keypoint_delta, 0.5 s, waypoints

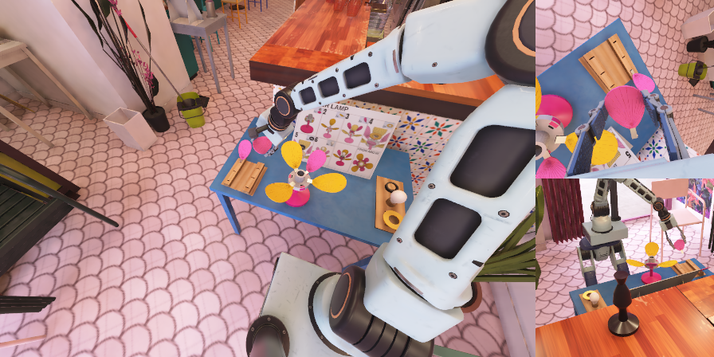R -24 494 491, -30 89 35, -67 -46 58, 64. Base. Camera 732, 0 83 56, 100 0 0

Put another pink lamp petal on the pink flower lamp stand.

R551493487404475446522512500 B500500500
